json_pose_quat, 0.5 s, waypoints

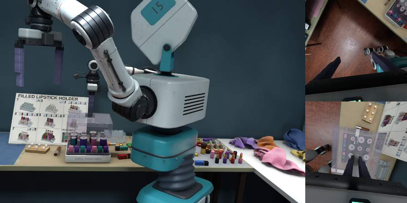R 571 -97 1011, 2 0 -100, 73 -68 1, 18. L 307 398 1242, 0 0 -100, 0 -100 0, 128. Base. Camera -534 991 1390, 54 -82 -18, -82 -56 9
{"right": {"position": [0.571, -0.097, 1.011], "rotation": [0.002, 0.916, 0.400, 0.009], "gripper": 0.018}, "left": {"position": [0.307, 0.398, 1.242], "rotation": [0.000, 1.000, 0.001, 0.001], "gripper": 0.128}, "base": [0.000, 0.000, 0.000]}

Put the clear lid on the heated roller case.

{"right": {"position": [0.570, -0.097, 0.971], "rotation": [-0.001, 0.915, 0.404, 0.001], "gripper": 0.000}, "left": {"position": [0.306, 0.398, 1.242]}}
